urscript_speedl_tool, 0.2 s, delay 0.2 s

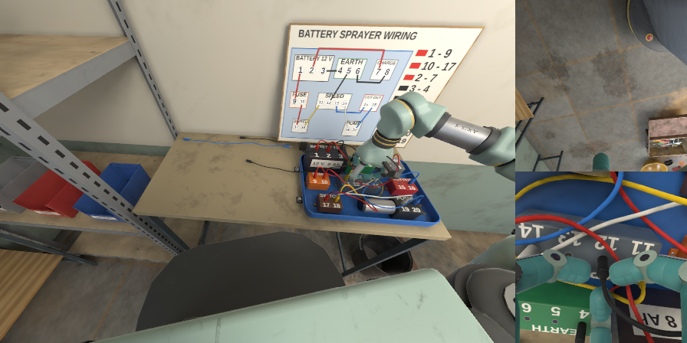R 343 460 363, 0 100 0, -90 0 43, 17, tips 0 -18 133, 14 8 131, -14 8 132. L -411 204 51, 0 100 0, 98 0 17, 142, tips 0 82 147, 71 -41 147, -71 -41 147. Base. Head -10 50. Camera 530, 0 77 64, 100 0 0

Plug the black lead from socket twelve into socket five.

speedl(in_tool([-0.003, -0.061, -0.175, 0.00, 0.00, 0.00]), a=5) # right
rq_move(210) # right
set_thumb([0.000, 0.000, 0.000]) # right
set_index([-0.016, -0.007, -0.003]) # right
set_middle([0.012, -0.005, -0.001]) # right
speedl(in_tool([0.000, 0.000, 0.000, 0.00, 0.00, 0.00]), a=5) # left
rq_move(0) # left
set_thumb([0.000, 0.000, 0.000]) # left
set_index([0.000, 0.000, 0.000]) # left
set_middle([0.000, 0.000, 0.000]) # left
set_base([0.000, 0.000, 0.00])
set_head([0.00, 0.00])
